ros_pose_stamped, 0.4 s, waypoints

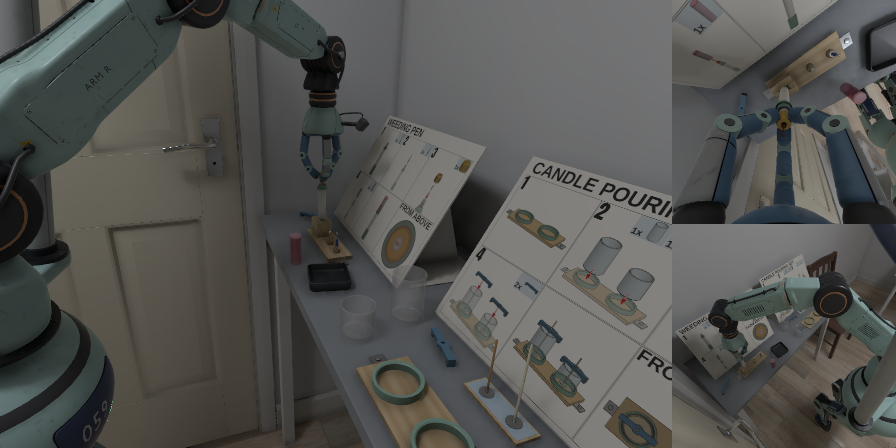R 377 473 979, 0 0 -100, -77 -64 0, 13, tips 0 -15 146, 13 7 146, -12 7 146. Base. Camera 336 -452 1230, 7 92 -38, 100 -7 1
pose: {position: {x: 0.3771, y: 0.4732, z: 0.9792}, orientation: {x: -0.906, y: 0.422, z: 0.002, w: 0.000}}
gripper: {position: 0.0128}
thumb: {thumb_x: 0.0000, thumb_y: -0.0148, thumb_z: 0.1456}
index: {index_x: 0.0126, index_y: 0.0069, index_z: 0.1461}
middle: {middle_x: -0.0120, middle_y: 0.0071, middle_z: 0.1457}
base: {forward: 0.0000, left: 0.0000, turn_left: 0.000}

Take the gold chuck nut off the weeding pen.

pose: {position: {x: 0.3730, y: 0.4693, z: 1.0276}, orientation: {x: -0.898, y: 0.439, z: 0.005, w: 0.000}}
gripper: {position: 0.0002}
thumb: {thumb_x: 0.0000, thumb_y: -0.0048, thumb_z: 0.1406}
index: {index_x: -0.0008, index_y: -0.0007, index_z: 0.1387}
middle: {middle_x: 0.0002, middle_y: -0.0007, middle_z: 0.1387}
